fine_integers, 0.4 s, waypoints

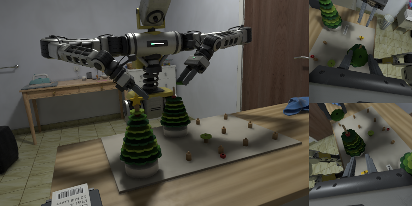R 403 -188 196, 18 68 -71, 97 -26 0, 29. L 400 -15 234, -2 -70 -71, -100 2 0, 45. Base. Camera 1219 -460 377, -91 34 -24, 37 93 -6
40344,-18790,19601,-20140,-15405,-8369,2939,39963,-1485,23352,17404,-17787,7129,4506,0,0,0

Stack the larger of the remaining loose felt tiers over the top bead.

40340,-18785,19606,-20139,-15408,-8372,2939,40023,-4785,23129,17411,-17781,7142,4382,1,1,0
